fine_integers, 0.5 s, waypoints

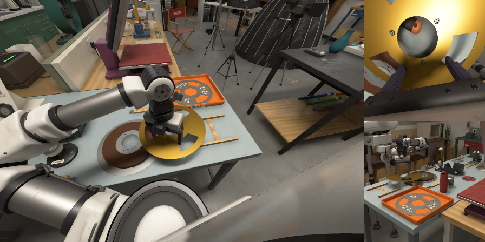R 492 -65 75, -1 0 -100, -63 -77 0, 92. Base. Camera 242 -28 454, 61 -23 -76, -36 -93 0
49202,-6469,7494,29568,-10541,-94,9218,0,0,0

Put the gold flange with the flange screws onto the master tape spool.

52068,9747,7630,29586,-10415,-104,8245,-11,-10,-4
